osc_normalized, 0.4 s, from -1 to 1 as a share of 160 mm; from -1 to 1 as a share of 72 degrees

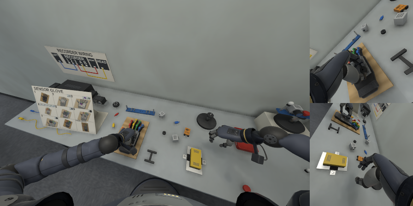R 340 -328 144, 0 -1 -100, 64 77 -1, 30, tips 15 24 125, 24 70 125, 7 70 125, -10 40 66, -21 39 60. L 380 141 67, 0 1 -100, -94 35 0, 18, tips 16 -29 124, 24 -63 125, 7 -61 125, -10 -40 62, -21 -39 56. Base. Head 0 48. Camera 129 1 689, 67 0 -74, 0 -100 0

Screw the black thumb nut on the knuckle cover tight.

[0.000, 0.000, 0.000, 0.000, 0.000, 0.000, 0.37, 0.000, 0.000, 0.000, 0.000, 0.000, 0.000, 0.000, 0.000, 0.000, 0.000, 0.000, 0.000, 0.000, 0.000, 0.000, -0.006, -0.003, 0.000, 0.002, -0.001, -0.532, 0.95, 0.000, -0.028, -0.009, -0.001, 0.014, -0.005, -0.006, 0.014, -0.006, 0.001, -0.004, -0.027, -0.005, -0.007, -0.022, 0.000, 0.000, 0.000, 0.000, 0.000]
